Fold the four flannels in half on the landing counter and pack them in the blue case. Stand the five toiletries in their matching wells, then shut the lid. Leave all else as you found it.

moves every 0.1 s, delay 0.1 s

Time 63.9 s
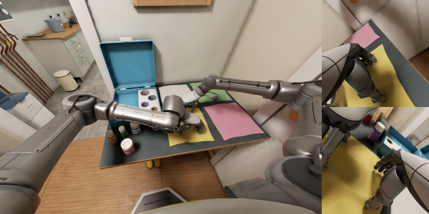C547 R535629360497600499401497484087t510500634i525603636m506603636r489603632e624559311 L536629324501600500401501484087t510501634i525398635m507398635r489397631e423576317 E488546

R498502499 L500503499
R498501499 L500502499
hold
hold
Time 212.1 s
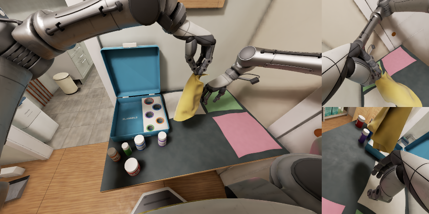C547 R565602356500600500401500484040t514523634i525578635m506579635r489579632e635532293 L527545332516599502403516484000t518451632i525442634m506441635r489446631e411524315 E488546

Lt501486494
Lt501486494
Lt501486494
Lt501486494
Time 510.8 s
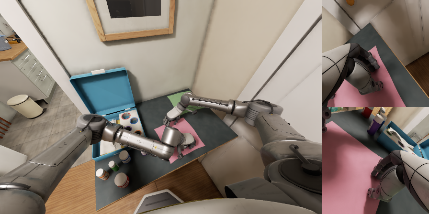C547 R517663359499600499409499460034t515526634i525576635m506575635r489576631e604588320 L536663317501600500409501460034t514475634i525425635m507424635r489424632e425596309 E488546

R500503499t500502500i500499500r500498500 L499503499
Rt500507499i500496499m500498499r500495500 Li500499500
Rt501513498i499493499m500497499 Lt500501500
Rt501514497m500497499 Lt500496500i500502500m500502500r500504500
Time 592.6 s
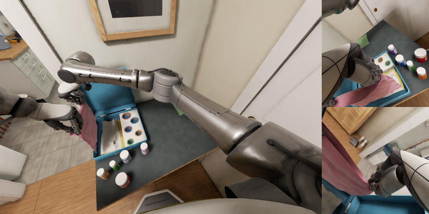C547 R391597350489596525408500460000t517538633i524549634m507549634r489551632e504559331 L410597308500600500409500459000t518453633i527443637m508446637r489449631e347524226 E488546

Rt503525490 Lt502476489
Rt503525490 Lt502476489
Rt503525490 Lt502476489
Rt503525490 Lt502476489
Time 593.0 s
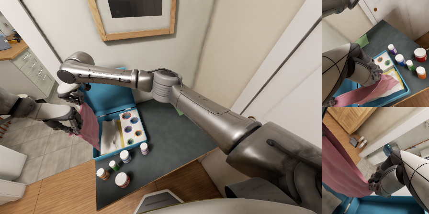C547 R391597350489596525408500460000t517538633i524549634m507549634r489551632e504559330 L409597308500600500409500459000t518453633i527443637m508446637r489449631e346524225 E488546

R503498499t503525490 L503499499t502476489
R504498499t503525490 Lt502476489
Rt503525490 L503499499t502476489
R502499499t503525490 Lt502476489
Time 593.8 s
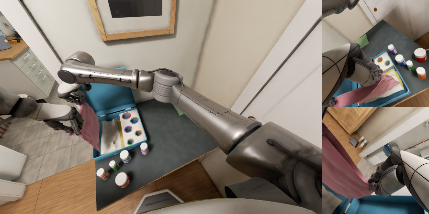C547 R391597350489596525408500460000t517538633i524549634m507549634r489551632e504559331 L410597308500600500409500459000t518453633i527443637m508446637r489449631e346524226 E488546

Rt503525490 Lt502476489
Rt503525490 Lt502476489
Rt503525490 Lt502476489
Rt503525490 Lt502476489
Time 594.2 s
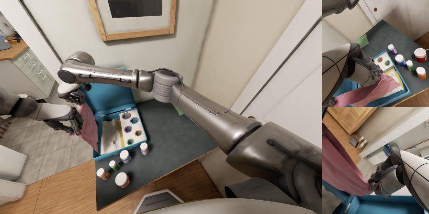C547 R391597350489596525408500460000t517538633i524549634m507549634r489551632e504559331 L410597308500600500409500459000t518453633i527443637m508446637r489449631e346524226 E488546

Rt503525490 Lt502476489
R501501499t503525490 L501501498t502476489
R500504499t503525490 L499504498t502476489
R500508499t503525490 L498508498t502476489
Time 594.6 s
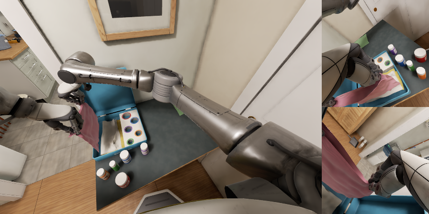C547 R391598350489596525408500460000t517538633i524549634m507549634r489551632e504559331 L410598308500600500409500459000t518453633i527443637m508446637r489449631e346524226 E488546

R500511499t503525490 L497511499t502476489
R500514500501499500500t503525490 L498514499t502476489
R501517500t503525490 L500517499t502476489
R502518499t503525490 L502518499t502476489
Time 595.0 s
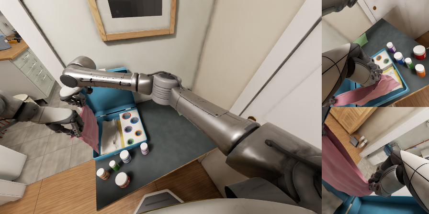C547 R390603350489596525409500459000t517538633i524549634m507549634r489551632e503562330 L408603308500600500409500459000t518453633i527443637m508446637r489449631e346526226 E488546

R504518500500500500500t503525490 L505518499t502476489
R507517501t503525490 L507517500t502476489
R508515502t503525490 L508515502t502476489
R511513503t503525490 L511512503t502476489
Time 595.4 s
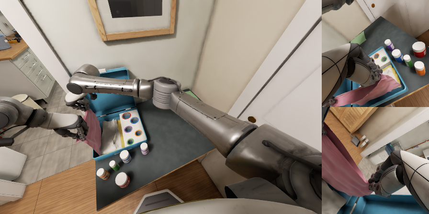C547 R392611351489596525409500459000t517538633i524549634m507549634r489551632e504567329 L409611308500600500409500459000t518453633i527443637m508446637r489449631e345529229 E488546

R514511504t503525490 L514511504t502476489e500506517
R516510506t503525490 L516511505t502476489
R517510506t503525490 L518510506t502476489
R517510506t503525490 L517510506t502476489
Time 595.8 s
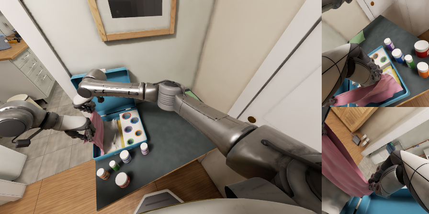C547 R397617353489596525409500459000t517538633i524549634m507549634r489551632e509571331 L414617310500600500409500460000t518453633i527443637m508446637r489449631e345532236 E488546

R516510506t503525490e510503505 L516511505t502476489
R515510505t503525490e509504504 L515511505t502476489
R515510505499500499500t503525490 L515510505t502476489
R514510505t503525490 L515509505t502476489
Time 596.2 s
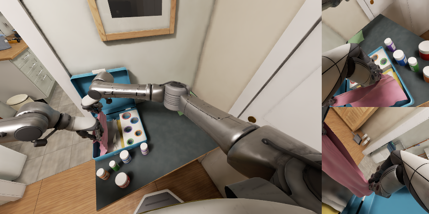C547 R403622356489596525409500459000t517538633i524549634m507549634r489551632e516574334 L421622313500600500409500460000t518453633i527443637m508446637r489449631e345537243 E488546

R513508505t503525490 L513508504t502476489
R510505503t503525490 L510506503t502476489
R507503501t503525490 L508504502t502476489
R504502500t503525490 L505502500t502476489
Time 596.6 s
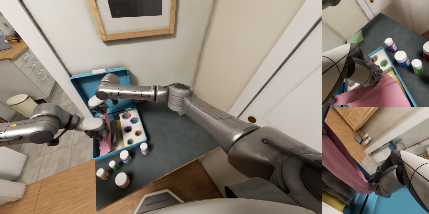C547 R408626358489596524409500459000t517538633i524549634m507549634r489551632e520576334 L425626315500600500409500460000t518453633i527443637m508446637r489449631e346541249 E488546

Rt503525490 Lt502476489
Rt503525490 Lt502476489
Rt503525490 Lt502476489
Rt503525490 Lt502476489
R504500500t503525490 L504501500t502476489
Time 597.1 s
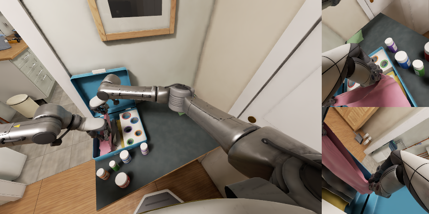C547 R409627358490596524409500459000t517538633i524549634m507549634r489551632e520577335 L426627316500600500409500459000t518453633i527443637m508446637r489449631e346542250 E488546

R506502501499500500500t503525490 L506502501t502476489
R509504502t503525490 L508505502t502476489
R511506503499500500500t503525490 L511508503t502476489
R513510504499500500500t503525490 L513510504t502476489
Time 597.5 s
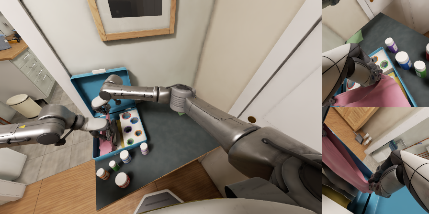C547 R411628359490597523409500459000t517538633i524549634m507549634r489551632e522578335 L429629317500600500409500459000t518453633i527443637m508446637r489449631e346544252 E488546

R514512505499501500500t503525490 L514511504t502476489
R514512505498501499500t503525490 L514513504t502476489
R514513505497500499500t503525490 L514514504t502476489
R512515504t503525490 L512515504t502476489
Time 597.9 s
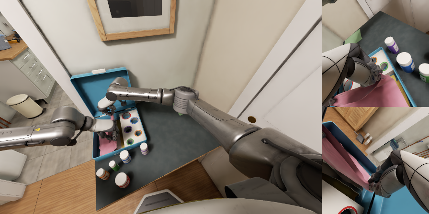C547 R416634361491597521408500460000t517538633i524549634m507549634r489551632e526581335 L434634319500600500409500459000t518453633i527443637m508446637r489449631e348551257 E488546

R508516503497500500500t503525490 L509517502500500501500t502476489
R502514500496500501500t503525490 L502514499499500502500t502476489e504509508
R496511496497500502500t503525490 L495510496499500504500t502476489e502502504
R489507493498500503500t503525490 L489507494499500504500t502476489e500497500
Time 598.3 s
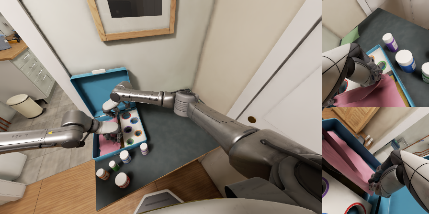C547 R418641362490598516408497460000t517538633i524549634m507549634r489551632e526585334 L436641320498600499409497460000t518453633i527443637m508446637r489449631e350557261 E488546

R485506491497500503500t503525490 L485506491498500504500t502476489
R483506491498500503500t503525490 L484506491499500504500t502476489
R484507492499500504500t503525490 L485508492499500503500t502476489
R487509492499500503500t503525490 L486510492498500503500t502476489
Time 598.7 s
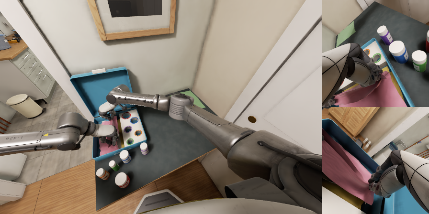C547 R411644359486598512409491460000t516538633i524549634m507549634r489551632e521587331 L429644317492600497409492460000t518453633i527442637m508446637r489449631e349555259 E488546

R488510492499500503500t503525490 L487510493498499503500t502476489
R488510493499500503500t503525490 L488511493499500503500t502476489
R489511493499500503500t503525490 L489512493499500503500t502477489
R490511494499500503500t503525490 L490512494499500503500t502477489
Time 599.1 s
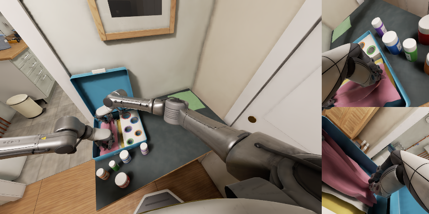C547 R405649356481598510409487460000t516538633i524549634m507549634r489551632e515590327 L422649314488599495409487460000t518453633i527442637m508446637r489449631e348555256 E488546

R492511495500500503500t503525490e486498493 L492511495499500503500t502476489
R495509495500500502500t503525490e489495496 L495509496t502476489
R498505497500500502500t503525490e491497497 L497506497500500502500t502477489
R500502498t503525490e493498497 L499503498t502477489
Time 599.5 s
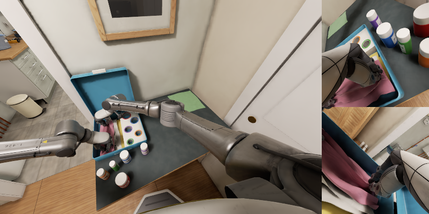C547 R401654355478597509410483460000t516538633i524549634m507549634r489551632e511590324 L419654312485599493410484460000t518453633i527442637m508446637r489449631e348557255 E488546

Rt503525490 Lt502477489
Rt503525490 Lt502477489
Rt503525490 Lt502477489
Rt503525490 Lt502477489
R502496499t503525490 L502496499t502477489
R503493499500500499500t503525490e498492503 L503493500500500499500t502477489
